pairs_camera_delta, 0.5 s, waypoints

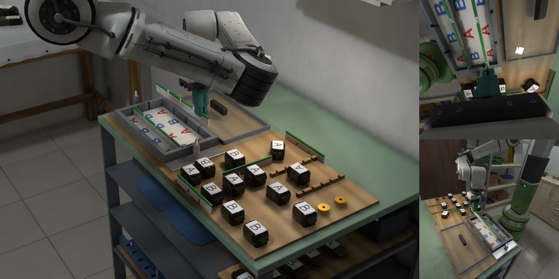R -22 -76 1568, 2 87 49, 83 -28 48, 3. Base. Camera 871, 1 -86 -52

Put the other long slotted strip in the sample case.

position x=-28 y=+21 z=+19 rotation rx=-0.6 ry=+0.1 rz=-0.3 grip=-3 | base forward=+0 left=+1 turn_left=+0.0
